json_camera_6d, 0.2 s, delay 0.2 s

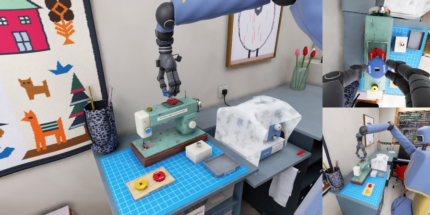R 33 -79 944, 7 92 39, 50 31 -81, 44, tips 0 -33 176, 15 33 178, -15 33 178. Camera 1447, -7 -91 -40
{"arm": {"position": [0.033, -0.079, 0.944], "rotation": [0.861, -0.258, 0.439, 0.504, 0.306, -0.808], "gripper": 0.044, "thumb": [0.000, -0.033, 0.176], "index": [0.015, 0.033, 0.178], "middle": [-0.015, 0.033, 0.178]}}

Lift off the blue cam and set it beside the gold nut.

{"arm": {"position": [-0.014, -0.050, 0.927], "rotation": [0.861, -0.258, 0.439, 0.504, 0.307, -0.807], "gripper": 0.029, "thumb": [0.000, -0.018, 0.172], "index": [0.015, 0.020, 0.175], "middle": [-0.015, 0.021, 0.175]}}
